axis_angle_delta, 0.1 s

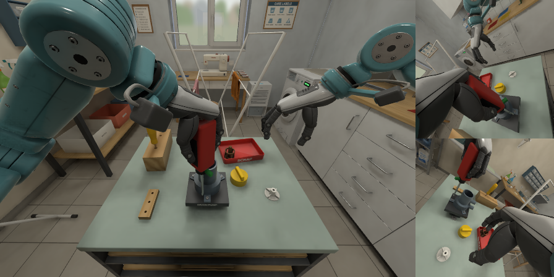R 515 -200 1065, 0 0 -100, 43 90 0, 66, tips 15 7 125, 24 88 126, 7 87 125. L 426 11 1094, 4 -3 -100, -70 71 -5, 36, tips 14 -19 124, 23 -70 126, 7 -71 125. Base. Head 0 35. Camera 196 0 1284, 82 0 -57, 0 -100 0

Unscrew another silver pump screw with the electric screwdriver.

right position: 0.0 0.0 0.0; thumb: 0.0 0.0 0.0; index: 0.0 0.0 0.0; middle: 0.0 0.0 0.0
left position: 0.4 -1.1 -0.7; rotation: -0.86 0.50 -0.05 0.2; gripper: 2.1; thumb: 0.2 -2.6 -0.6; index: -0.1 1.4 -0.3; middle: -0.1 1.3 -0.4
base: 0.0 0.0 0.0
